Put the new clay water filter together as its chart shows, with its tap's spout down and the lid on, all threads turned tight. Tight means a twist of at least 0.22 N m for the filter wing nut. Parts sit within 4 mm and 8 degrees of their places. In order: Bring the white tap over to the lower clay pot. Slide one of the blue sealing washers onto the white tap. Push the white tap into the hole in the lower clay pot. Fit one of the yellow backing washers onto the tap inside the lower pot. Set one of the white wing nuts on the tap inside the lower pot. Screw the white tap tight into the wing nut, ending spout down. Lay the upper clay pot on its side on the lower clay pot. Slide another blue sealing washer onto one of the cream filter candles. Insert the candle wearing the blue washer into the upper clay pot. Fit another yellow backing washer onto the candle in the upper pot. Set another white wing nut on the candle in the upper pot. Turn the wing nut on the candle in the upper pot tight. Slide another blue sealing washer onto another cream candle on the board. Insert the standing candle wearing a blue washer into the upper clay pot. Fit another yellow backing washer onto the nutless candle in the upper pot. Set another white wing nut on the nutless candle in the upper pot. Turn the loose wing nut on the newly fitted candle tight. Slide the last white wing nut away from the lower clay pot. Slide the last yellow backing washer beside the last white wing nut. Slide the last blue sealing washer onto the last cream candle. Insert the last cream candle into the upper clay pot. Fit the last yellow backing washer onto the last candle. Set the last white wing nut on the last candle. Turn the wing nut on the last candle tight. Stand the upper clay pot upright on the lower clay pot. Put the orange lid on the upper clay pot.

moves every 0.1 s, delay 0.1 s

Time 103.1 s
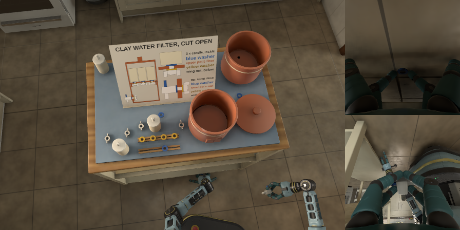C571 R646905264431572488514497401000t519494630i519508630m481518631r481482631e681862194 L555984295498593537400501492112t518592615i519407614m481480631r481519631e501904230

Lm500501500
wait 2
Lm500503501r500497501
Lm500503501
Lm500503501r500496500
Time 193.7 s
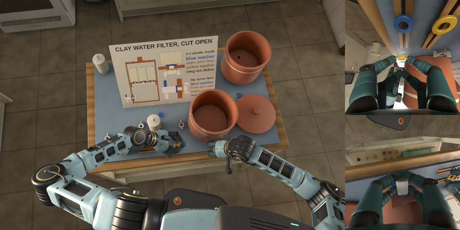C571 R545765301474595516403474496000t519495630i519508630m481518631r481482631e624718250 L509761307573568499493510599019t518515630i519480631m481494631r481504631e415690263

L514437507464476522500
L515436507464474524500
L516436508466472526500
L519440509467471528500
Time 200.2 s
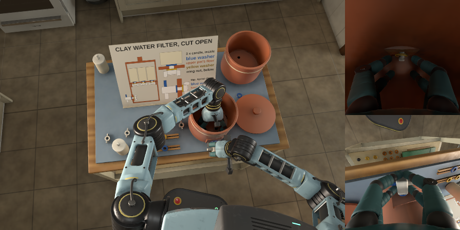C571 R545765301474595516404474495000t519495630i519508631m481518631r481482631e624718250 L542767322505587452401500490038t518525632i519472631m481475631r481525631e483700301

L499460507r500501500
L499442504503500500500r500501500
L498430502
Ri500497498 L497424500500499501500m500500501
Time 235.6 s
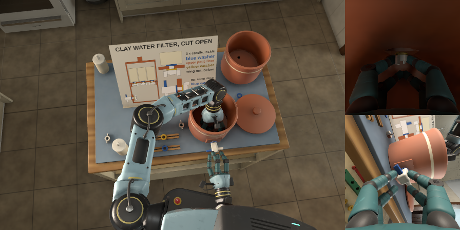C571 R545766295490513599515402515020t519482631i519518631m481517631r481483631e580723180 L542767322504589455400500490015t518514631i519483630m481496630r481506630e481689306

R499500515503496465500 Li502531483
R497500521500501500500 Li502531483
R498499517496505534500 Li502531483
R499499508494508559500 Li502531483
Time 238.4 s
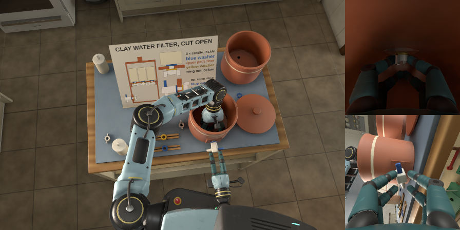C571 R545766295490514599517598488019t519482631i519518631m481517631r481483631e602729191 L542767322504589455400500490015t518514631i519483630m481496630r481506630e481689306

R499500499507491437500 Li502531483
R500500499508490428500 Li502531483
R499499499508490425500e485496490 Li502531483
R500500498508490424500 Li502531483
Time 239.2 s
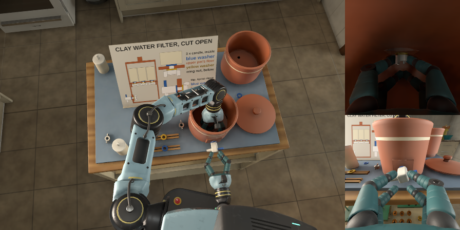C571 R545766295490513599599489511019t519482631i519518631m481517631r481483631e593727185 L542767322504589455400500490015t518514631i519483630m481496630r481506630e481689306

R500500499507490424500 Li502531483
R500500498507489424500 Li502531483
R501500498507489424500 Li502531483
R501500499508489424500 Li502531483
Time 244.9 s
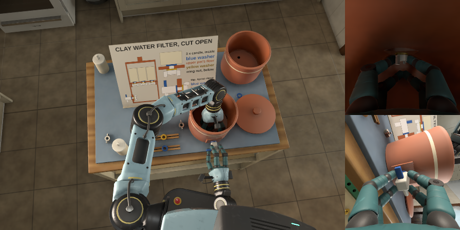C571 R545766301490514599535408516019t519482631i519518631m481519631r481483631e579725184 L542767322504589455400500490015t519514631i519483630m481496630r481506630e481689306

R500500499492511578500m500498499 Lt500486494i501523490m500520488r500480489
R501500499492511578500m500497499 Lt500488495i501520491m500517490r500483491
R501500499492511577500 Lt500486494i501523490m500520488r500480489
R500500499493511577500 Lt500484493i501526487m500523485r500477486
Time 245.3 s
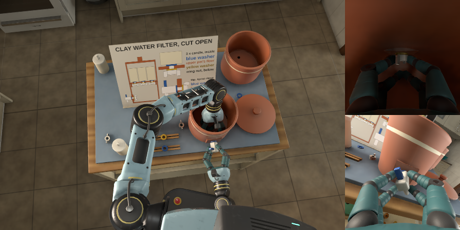C571 R545766301490514599594469514020t519482631i519518631m481519631r481483631e588728188 L542767322504589455400500490016t518514631i519483630m481496630r481506630e481689306

R500500499493511577500m500497499 Lt500486494i501523489m500520488r500480489
R500500498492510578500m500496499 Lt500484494i501526488m500523486r500478487
R500500498492510578500 Lt500482492i501529485m500525483r500475484
R500499499492510578500 Lt500484493i501526487m500522486r500478486
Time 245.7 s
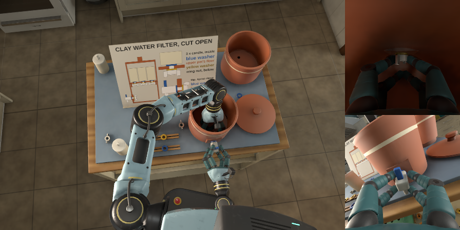C571 R545766301490514599585552501020t519482631i519518631m481518631r481483631e595730192 L542767322504589455400500490015t518514631i519483630m481496630r481506630e481689306

R500499499492511578500 Lt500489496i501519492m500516491r500484492
R500499494494509563500 Lt500492497i501515494m500512494r500488494
R501499483497504531500t500502499 Li501515494
R502500477501499493500 Lt500491497i501515494
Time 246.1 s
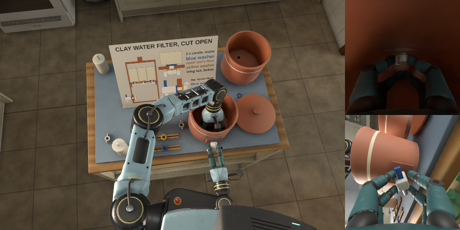C571 R545766301490514599518598488020t519482631i519518631m481517631r481483631e600731195 L542767322504589455400500490016t518514631i519482630m481496630r481507630e481689306

R502500480504494460500 Li501515494
R501499489507492439500m500501500 Lt500489496i501518492m500516491r500484492
R500500496508491429500t500499500 Lt500486495i501521491m500519489r500481490
R500500499508490425500 Lt500484494i501524489m500521487r500479488
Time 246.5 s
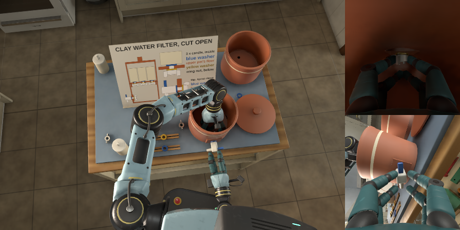C571 R545766295490514599541591492018t519483631i519518631m481516631r481483631e600729191 L542767322504589455400500490016t518515631i519483630m481496630r481507630e481689306

R500500499508490424500 Lt500482492i501527487m500524485r500476485
R500500498508490424500 Lt500483492i501526487m500523485r500477486
R500500498508490424500 Lt501490496i501517493m500514492r500486493
R500500499508490424500 Li501516493
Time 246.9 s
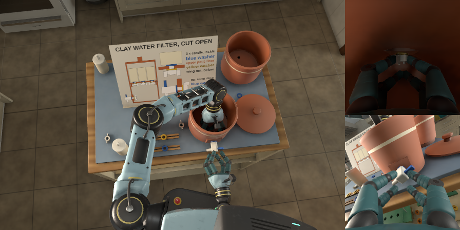C571 R545766295490514599595531505019t519482631i519518631m481517631r481483631e595728187 L542767322504589455400500490015t518514631i519483630m481496630r481506630e481689306

R500499499508490424500e480494489 Lt500488495i501520492m500517490r500483491
R500500499507489424500 Lt500485494i501523490m500520488r500480489
R500499499507489424500 Lt500483493i501526488m500523486r500477487
R500500499508490424500 Lt500482491i501528485m500525483r500475484
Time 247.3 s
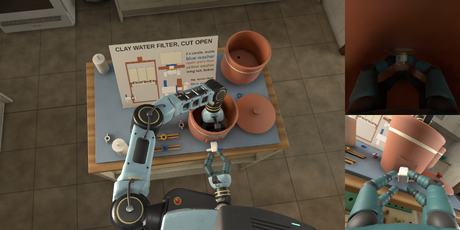C571 R545766295490513599585449515019t519482631i519518631m481517631r481483631e588726183 L542767322504589455400500490016t518514631i519483630m481496630r481506630e481689306

R500500499508490424500 Lt500480490i501531483m500528481r500472482
R500500499508490424500 Li501531484
R501500499507490424500 Li501531483
R501500498506491435500 Lt500485494i501524489m500521487r500479488
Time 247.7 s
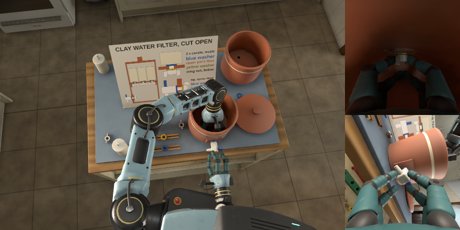C571 R545766295490513599516402515019t519482631i519518631m481517631r481483631e580723180 L542767322504589455400500490015t518514631i519483630m481496630r481506630e481689306

R501500498504494457500 Lt500492497i501515494m500513493r500488493
R500500498 Lm500512494r500488494
hold
hold
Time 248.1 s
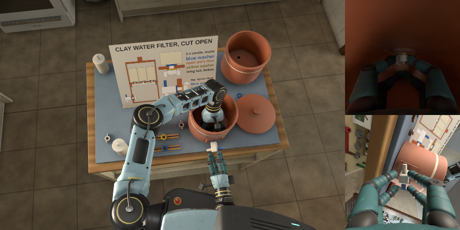C571 R545766295490514599459409509019t519482631i519518631m481517631r481483631e575721179 L542767322504589455400500490016t518515631i519483630m481496630r481507630e481689306

hold
R498499511500501505500
R498499521499502514500
R498499521497505534500
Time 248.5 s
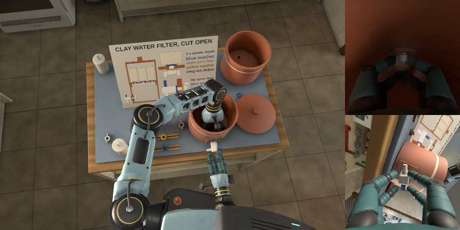C571 R545766297490514599460409509019t519482631i519518631m481517631r481483631e575721179 L542767322504589455400500490016t518515631i519483630m481496630r481507630e481689306

R499499512494507554500 Lt501488496i500518493m500516492r500484492
R499500504493509568500 Lt501490497i500516494m500514493r500486493
R500499500493510575500 Li500515495m500513494r500487494
R500500499492510577500e526510509
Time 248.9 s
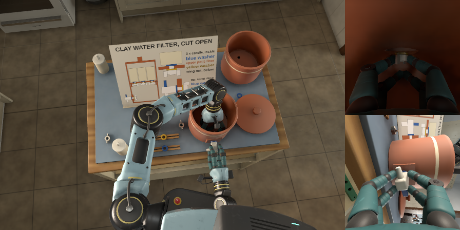C571 R545766301490514599516403515020t519482631i519518631m481518631r481483631e577724184 L542767322504589455400500490016t519514631i519482630m481496630r481507630e481689306

R500500499492510578500 Lt500488496i500518493m500516492r500484492
R500500499492510578500t500501501m500499500 Lt500487495i500522491m500519489r500481490
R501500499492511578500 Lt500485493i500525488m500521486r500478487
R501500499492511577500m500498500 Lt500483492i500528486m500524484r500476485
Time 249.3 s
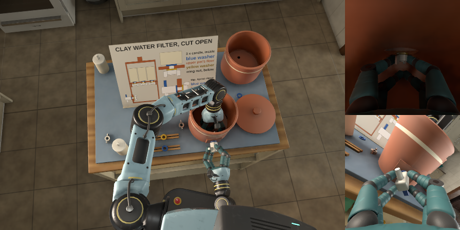C571 R545766301490514599586451515020t519482631i519518631m481519631r481483631e585727186 L542767322504589455400500490016t519514631i519482631m481496630r481507630e481689306

R500500499492511577500 Lt500481491i500530484m500526482r500473483
R500500499492511577500 Lt500481491i501532483m500527481r500472482
R500500499492511578500t500502499m500496499
R500500499492511578500
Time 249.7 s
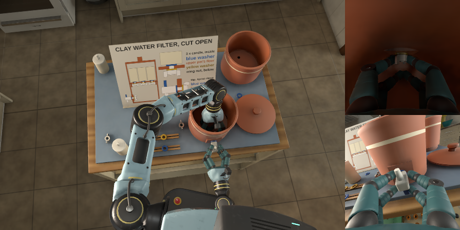C571 R545766301491514599594535504019t519482632i519518631m481520632r481483631e592729190 L542767322504589455400500490015t519513631i519482631m481497630r481507630e481689306

R500500498492510578500
R500500498492510578500m500496499
R500499497493510572500
R501499487496506544500 Lt500483492i501528485m500524484r500475484
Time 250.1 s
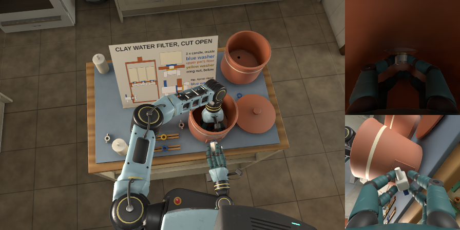C571 R545766301490514599534593490019t519482631i519518631m481518632r481483631e598731194 L542767322504589455400500490015t519513631i519482631m481497630r481507630e481689306

R501499478499501509500t500501499m500497499 Lt500489496i501520491m500516491r500483491
R502500478503496471500 Lt500492498i501516494m500512494r500487494
R501500485506493446500m500499499 Lt500492497i501516494
R501500494508491432500m500501500 Lt500490496i501517493m500514492r500486493
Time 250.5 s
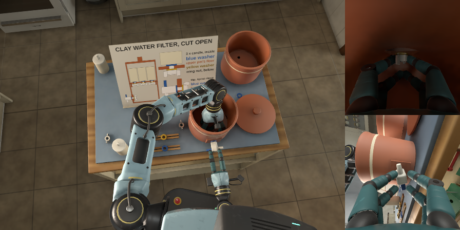C571 R545766296490514599526596489018t519483630i519518631m481515631r481483631e601730192 L542767322504589455400500490016t518514631i519482631m481496630r481507630e481689306

R500500498508490426500t500499501m500502501e488497490 Lt500487495i501520491m500517490r500482491
R500499499508490425500 Lt500485494i501523490m500520488r500479489
R500499499508490424500 Lt500487495i501521491m500518490r500482490
R500499499508490424500 Lt500491496i501515494m500512493r500487493
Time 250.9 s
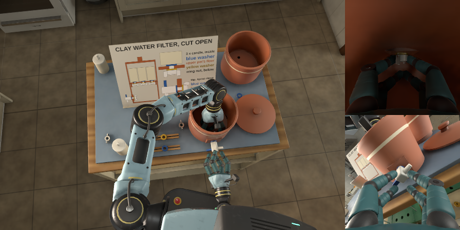C571 R545766295490514599588548502019t519482631i519518631m481517631r481483631e597728189 L542767322504589455400500490016t518514631i519482631m481496630r481507630e481689306

R500500499508489424500 Lt500490496i501517493m500514492r500486492
R500500499508489424500 Lt500488495i501520491m500517490r500483490
R500500499508489424500 Lt500489496i501518493m500515492r500485492
R500500498508490424500 Lt500491497i501515494m500512494r500487494
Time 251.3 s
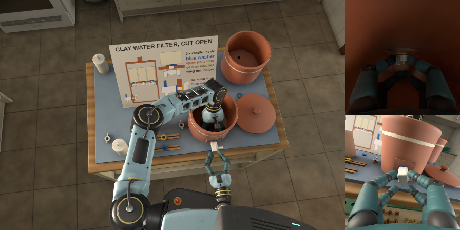C571 R545766296490513599593466514019t519482631i519518631m481517632r481483631e591727185 L542767322504589455400500490016t518514631i519483631m481496630r481507630e481689306

R500500498508490424500 Li501515494
R500500499508490424500 Li501515494
R500500499508490424500 Li501515494
R500500499508490424500
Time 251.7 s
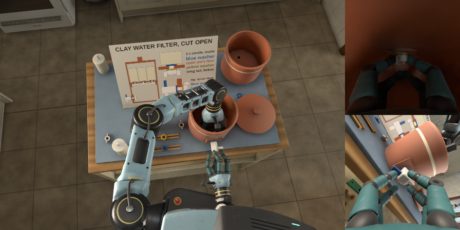C571 R545766295490513599534407516019t519482631i519518631m481517632r481483631e583724181 L542767322504589455400500490016t518515631i519482631m481496630r481507630e481689306

R500500501507491429500
R499499510
R498499520501498483500
R498499519498501512500 Lt500489496i501516494m500514493r500485493
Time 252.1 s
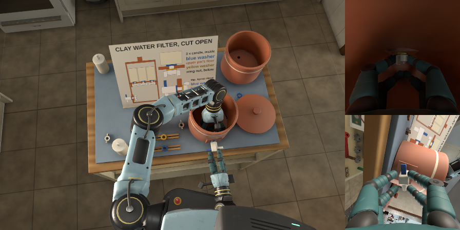C571 R545766297490513599465407509019t519482631i519518631m481517632r481483631e576722180 L542767322504589455400500490016t518515631i519482631m481496630r481507630e481689306

R499500512497504530500 Lt500487495i501520492m500517490r500482491
R499500504496505540500 Lt500489496i501517493m500515492r500485492
R500500500496506541500 Lt500490496i501515494m500513493r500487493
R500500499497504531500
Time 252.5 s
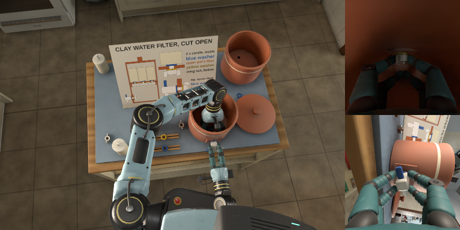C571 R545766301490513599495401513020t519482631i519518631m481518632r481483631e576724184 L542767322504589455400500490016t518514631i519482631m481496630r481507630e481689306

Rm500499499
R500499499499501507500
Rt500501499
Rm500497499
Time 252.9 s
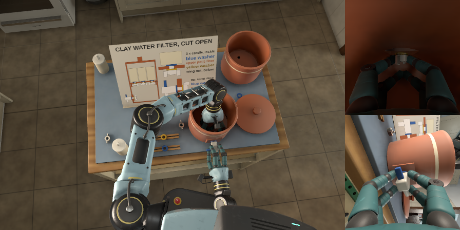C571 R545766301490514599516402515020t519482632i519518631m481519632r481483631e578725184 L542767322504589455400500490016t518514631i519482631m481496630r481507630e481689306

hold
Ri500495500m500499499r500505500
Rt500500501
Ri500495500m500499500r500505500
Ri500500499m500499500r500505500
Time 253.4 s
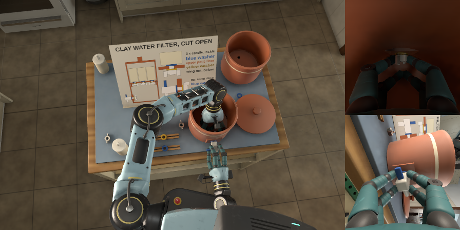C571 R544766301490514599516403515018t519482631i519515631m481519631r481486631e578725184 L542767322504589455400500490016t518514631i519482631m481496630r481507630e481689306

Rt500506498i500492497m500492498r500507497
R501500499t500515493i500479490m500478491r500520490
Rt500523489i500467481m500467482r500531481
Rt500522489i500466479m500466480r500533478
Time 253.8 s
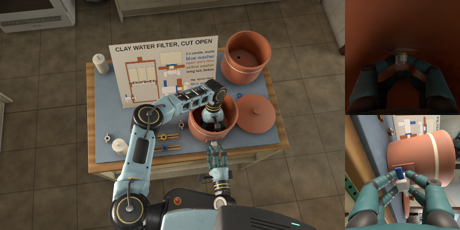C571 R544766302490514599516403515009t519486630i519511630m481516631r481488631e578725184 L542767322504589455400500490016t518514631i519482631m481496630r481507630e481689306

Ri500471482r500533478 Lt500489496i500519492m500516491r500484492
R500500498i500470481m500472483r500529480 Lt500491497i500516494m500513493r500487494
Rt500517491
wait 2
R500499498500500507500
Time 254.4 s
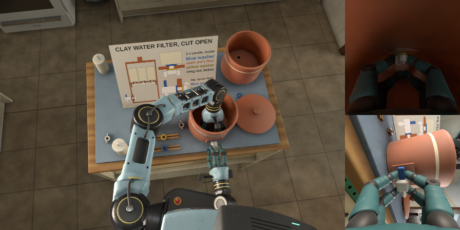C571 R545766302490514599516402515006t519488629i519510629m481513630r481492630e578725185 L542767322504589455400500490016t518514631i519482631m481496630r481507630e481689306

R500499498499500515500
R500500498498500521500
R500500498498500523500
R501500498498500523500
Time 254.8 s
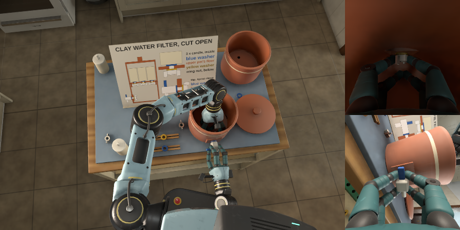C571 R545766302488514598527405516005t519488629i519510629m481513630r481492629e580726185 L542767322504589455400500490016t518514631i519482631m481496630r481507630e481689306

R501500498498500523500
R501500498497500523500
R501500498497500524500 Lt500490496i500517493m500514492r500485493
R501500498497500524500 Lt500488495i500520492m500517490r500482491
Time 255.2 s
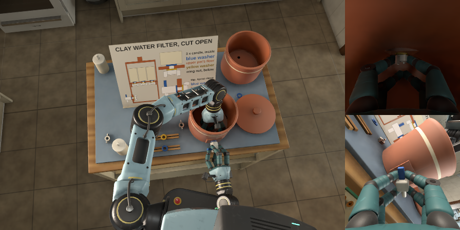C571 R545766302485513598550415518006t519488629i519510629m481513630r481492629e585727186 L542767322504589455400500490016t518514631i519482631m481496630r481507630e481689306

R501500498498500524500e521505509 Lt500489496i500518493m500515492r500484492
R501500498498500524500 Lt500488495i500520491m500517490r500483490
R501500498498500524500 Lt500489496i500518493m500515492r500485492
R501500498497500524500t499517492m500471482 Lt500488496i500520492m500517491r500483491
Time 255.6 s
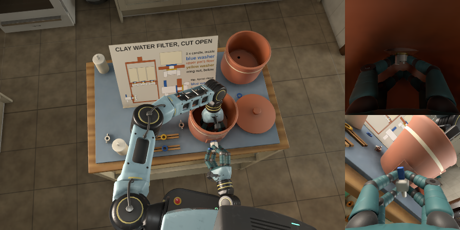C571 R545766302482511598570431521006t519488629i519509629m481513630r481492629e591729189 L542767322504589455400500490016t518514631i519482631m481496630r481507630e481689306

R500500498497500524500 Lt500491497i500516494m500512493r500487494
R501500498497500524500 Lt500490496i500517493m500514492r500486493
R500501498497501525500 Lt500491497i500516494m500513494r500487494
R500501498497500525500
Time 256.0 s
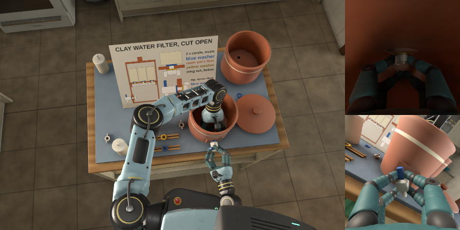C571 R545766302479508597585451522006t519487629i519509629m481513630r481492629e596730192 L542767322504589455400500490016t518514631i519482631m481496630r481507630e481689306

R500501498497500525500
R501501498497500525500 Lm500513493
R500501498497500524500i501472482r501528481
R500501498497500521500
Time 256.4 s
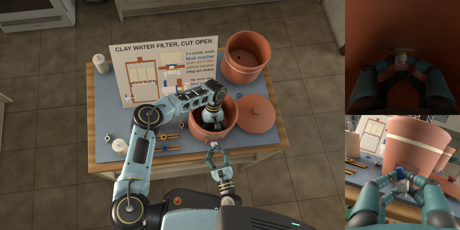C571 R545766302477505597594475523006t519487629i519508629m481514630r481492629e601731195 L542767322504589455400500490016t518514631i519482631m481496631r481507630e481689306

R500501498498500516500 Lt500490496i500517493m500514492r500485493
R500501498498500513500 Lt500491496i500516494m500512493r500487493
R500501498498500511500
R500501498498500511500
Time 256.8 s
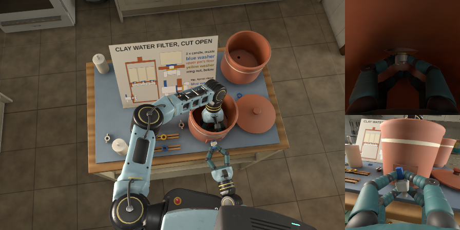C571 R545766302477502597597491524006t518486629i519508629m481514630r481493629e603731197 L542767322504589455400500490016t518514631i519482631m481496630r481507630e481689306

R500501498498500511500 Lr500487494
R500501498498500511500
R500501498498500511500t500519491i501473483m501469481r501527482 Lt500490496i500517493m500514492r500486493
R500501498498500512500 Lt500488496i500521492m500517491r500483491
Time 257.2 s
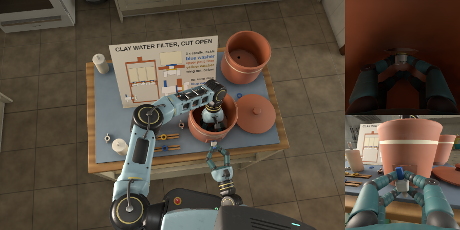C571 R545766302476501597597499524006t518486629i519508629m481514630r481493629e604731198 L542767321504589455400500490016t518514631i519482631m481496630r481507630e481689306

R500501498498500512500 Lt500490496i500518493m500515492r500485492
R500501498498500512500 Lt500491497i500516494m500512494r500487494
R500501498498500511500 Lt500489496i500519492m500515492r500484492
R500501498498500509500 Lt500487495i500522491m500518490r500481490
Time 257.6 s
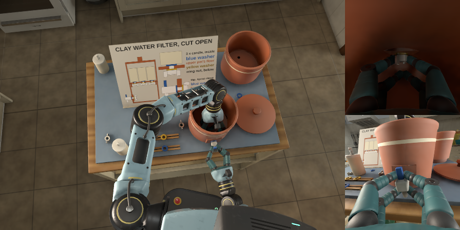C571 R545766302476500597597508524006t518486629i519508629m481514630r481493629e605731200 L542767321504589455400500490016t518514631i519482631m481496630r481507630e481689306

Lt500485493i500525488m500521487r500478487
Lt500483492i500528486m500524485r500476485
Lt500481491i500531484m500526482r500474483
Li500532483m500527481r500472482
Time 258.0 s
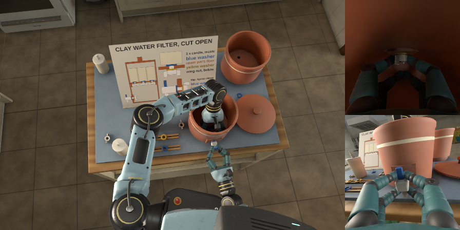C571 R545766302476499597596513524006t518486629i519508629m481514630r481493629e606731200 L542767321504589455400500490015t518513630i519482631m481496630r481506630e481689306

hold
R500501498499500504500
R500501498499500506500
R500501498498500507500
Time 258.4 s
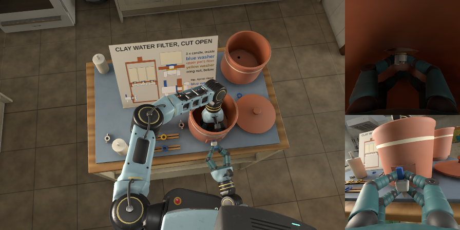C571 R545766302476499597596514524006t518486629i519508629m481513630r481492629e606731200 L542767321504589455400500490015t518513630i519482631m481496630r481506630e481689306

R500501498498500508500
R500501498498500508500
hold
hold
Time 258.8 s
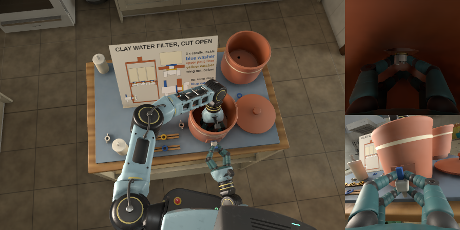C571 R545766302476499597595520523006t518486629i519508629m481514630r481493629e606731201 L542767321504589455400500490015t518513630i519482631m481496630r481506630e482689306

hold
hold
R500500499500500500500
hold
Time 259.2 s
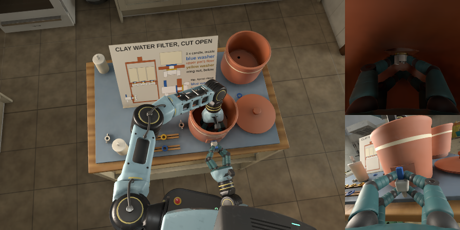C571 R545766302476499597595522523006t518486629i519508629m481513630r481492629e606731201 L542767321504589455400500490015t518513630i519482631m481496630r481506630e482689306

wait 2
R500500499500500500500
hold
Lm500526481r500473482
Lm500525481r500474482
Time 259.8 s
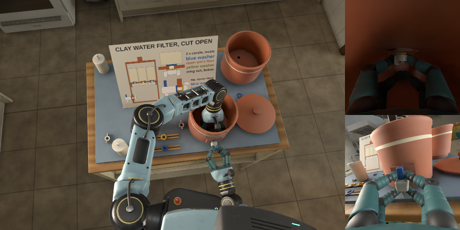C571 R545766302476498597595520524006t519487629i519508629m481513629r481492629e606732201 L542767321504589455400500490015t518513630i519482631m481496630r481506630e482689306

Rt500513495i500480489m500478488r500521488 Lt500487495i500524489m500518488r500482489
Rt500504498i500494497m500493497r500506497 Lt500496499i500507498m500503498r500496498
Rt500499500i500501500m500501500r500499500 Lt500501500i500499500m500496500r500505500
Rt500497500i500503500m500503500r500497500 Lt500503500i500497500m500493500r500507500
Rt500495500i500507500m500505500r500494500 Lt500505499i500495499m500491500r500509500
Rt500483501i500522501m500516501r500479501 Lt500514500i500487499m500480501r500518501
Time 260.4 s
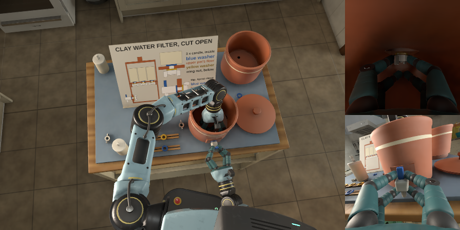C571 R545766302476498597595520523010t519484629i519509629m481515630r481490629e606731201 L542767321504589455400500490021t518516631i519479631m481491630r481511630e481689306

Rt500486501i500526501m500514501r500474501 Lt500511500i500491500r500515501
Rt500492501i500530502r500471502 Lt500505501i500498500m500488501
R500499499i500515501r500488501 Li500503500
Ri500501501r500500501 Lr500501500
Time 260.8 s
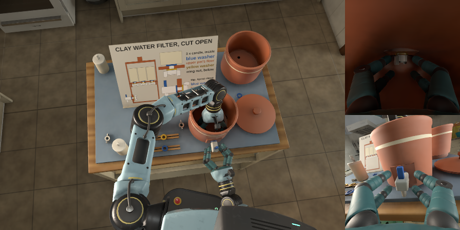C571 R545766302476499597595520523048t519470631i519534630m481529631r481466630e606732201 L542767321504589455400500490039t518527631i519471631m481474631r481526631e481689306

R500499498i500495500r500505500
R500500493499500502500i500494500r500505500 L499499501
R500500487499500503500 L499499503
R501497477 L499498506m500501500r500499500
